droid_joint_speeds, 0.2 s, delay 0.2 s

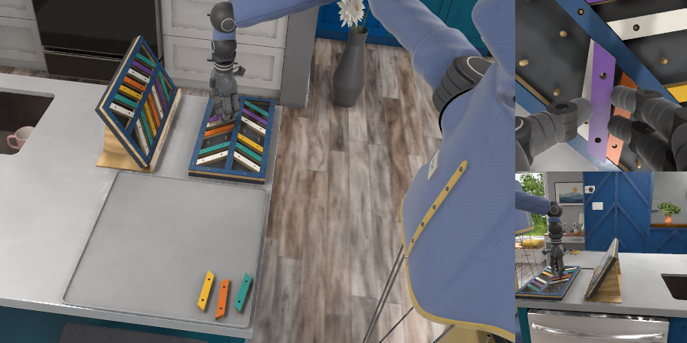R joints 102 69 -118 92 -73 4 -20, 699 -646 994, -1 1 -100, -67 74 1, 14, tips 0 -19 176, 15 17 178, -15 17 178. Torso joints 843. Base. Camera 483 885 2149, 4 -74 -67, -99 -11 6

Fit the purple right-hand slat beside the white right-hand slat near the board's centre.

[0.05, -0.03, -0.16, -0.19, 0.06, 0.11, 0.00, 1.00, 0.000, 0.000, 0.000, 0.000, 0.000, 0.000, 0.000, 0.000, 0.000, -0.004, 0.000, 0.000, 0.00]
